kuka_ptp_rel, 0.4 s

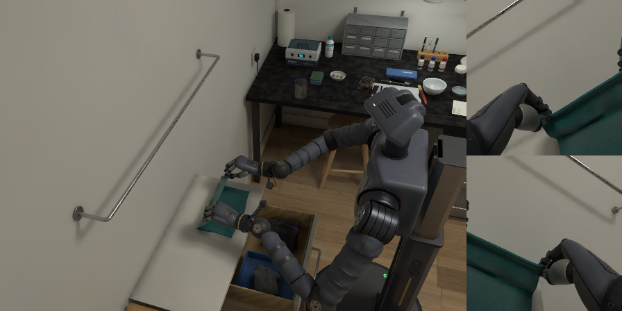R joints 42 28 -64 103 -32 -54 86, 647 -49 234, 75 18 -63, 64 1 77, 0, tips 15 42 125, 21 53 126, 2 50 124, -12 47 122, -27 49 109. L joints 18 26 -28 108 -20 -35 55, 644 155 235, 76 -16 -63, -64 -1 -77, 0, tips 13 -40 124, 21 -48 125, 3 -49 126, -13 -46 122, -28 -49 110. Torso joints 633. Base. Camera 159 1063 1458, 28 -68 -68, -94 -33 -6

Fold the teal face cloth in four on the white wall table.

R: PTP_REL {A1 -3.45, A2 1.46, A3 -1.68, A4 3.24, A5 -3.65, A6 -2.06, A7 1.97}
L: PTP_REL {A1 -5.95, A2 0.30, A3 0.80, A4 3.22, A5 -4.51, A6 1.00, A7 2.32}
